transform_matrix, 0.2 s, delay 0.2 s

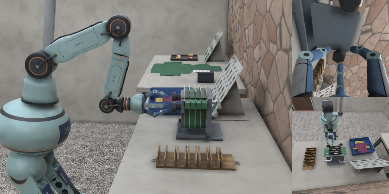R 509 31 941, 100 1 1, 0 -35 94, 58, tips 0 -37 147, 32 19 147, -32 19 147. Base. Camera 622 -1631 1429, -11 96 -26, 99 11 -1
matrix: -0.009 -0.005 1.000 0.509 0.937 -0.349 0.007 0.031 0.349 0.937 0.007 0.941; gripper: 0.058; thumb: 0.000 -0.037 0.147; index: 0.032 0.019 0.147; middle: -0.032 0.019 0.147
base: 0.000 0.000 0.000

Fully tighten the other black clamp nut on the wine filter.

matrix: -0.002 -0.009 1.000 0.504 0.866 0.499 0.006 0.067 -0.499 0.866 0.006 0.941
